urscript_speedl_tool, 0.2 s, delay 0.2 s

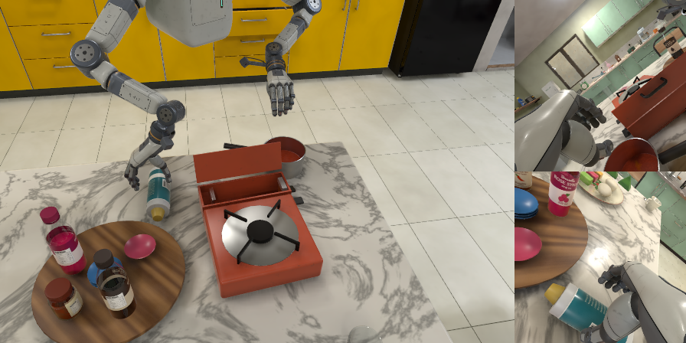R -286 747 805, 13 99 -5, -97 12 -20, 76, tips 15 1 125, 21 92 125, 4 92 125, -13 93 122, -27 94 108. L 69 648 1030, 6 82 -56, -7 57 82, 28, tips 15 -26 124, 21 -68 125, 4 -69 125, -13 -69 121, -28 -71 109. Camera 845, 1 66 75, 100 -2 0

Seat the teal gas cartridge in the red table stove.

speedl(in_tool([0.000, 0.000, 0.000, 0.00, 0.00, 0.00]), a=5) # right
rq_move(52) # right
set_thumb([0.000, 0.000, 0.000]) # right
set_index([0.000, 0.000, 0.000]) # right
set_middle([0.000, 0.000, 0.000]) # right
set_ring([0.000, 0.000, 0.000]) # right
set_little([0.000, 0.000, 0.000]) # right
speedl(in_tool([0.000, 0.000, 0.000, 0.00, 0.00, 0.00]), a=5) # left
rq_move(181) # left
set_thumb([0.000, 0.000, 0.000]) # left
set_index([0.000, 0.000, 0.000]) # left
set_middle([0.000, 0.000, 0.000]) # left
set_ring([0.000, 0.000, 0.000]) # left
set_little([0.000, 0.000, 0.000]) # left
